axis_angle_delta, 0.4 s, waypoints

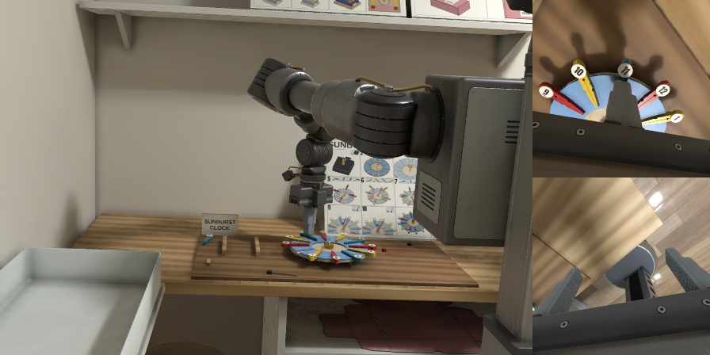R 403 -284 258, 0 0 -100, -50 -87 0, 110. L 589 303 57, 0 1 -100, 51 -86 -1, 0. Camera -963 526 488, 98 -6 -19, -6 -100 5

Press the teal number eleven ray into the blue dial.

right position: 0.0 0.0 0.0
left position: 0.0 0.0 -0.5
